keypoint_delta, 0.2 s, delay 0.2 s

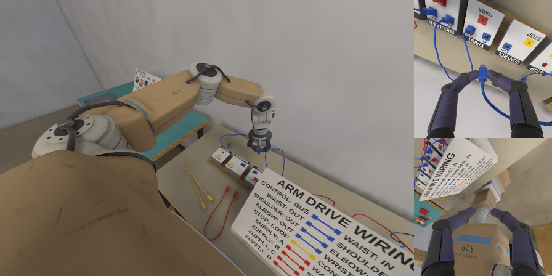R 420 246 -120, -39 91 15, 8 19 -98, 28, tips 0 -23 146, 0 22 146. L 252 507 449, 25 96 12, -93 20 30, 9, tips 0 12 145, 0 -13 146. Base. Head 50 44. Camera 1526, 0 69 72, 100 0 0

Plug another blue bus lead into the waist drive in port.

R501500499500502496499500505t500500500 L509563451501493523480503516t500470481i500546465 B500500500 E499500
